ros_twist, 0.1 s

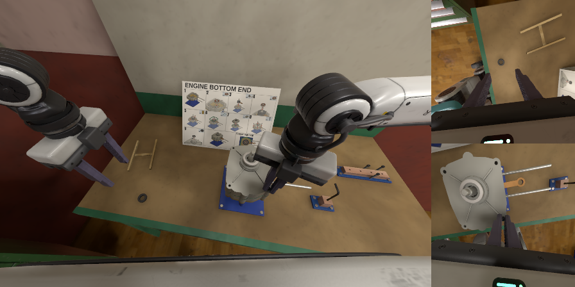R 296 -150 180, 0 0 -100, -48 -88 0, 7. L 345 271 195, 0 0 -100, 98 -17 0, 62. Base. Camera 146 -2 550, 63 -1 -77, -2 -100 0

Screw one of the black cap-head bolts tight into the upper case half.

right_twist: {linear: {x: 0.000, y: 0.000, z: 0.000}, angular: {x: 0.00, y: 0.01, z: -2.24}}
right_gripper: {position: 0.000}
left_twist: {linear: {x: 0.000, y: 0.000, z: 0.000}, angular: {x: 0.00, y: 0.00, z: 0.00}}
left_gripper: {position: 0.062}
cmd_vel: {linear: {x: 0.000, y: 0.000}, angular: {z: 0.00}}
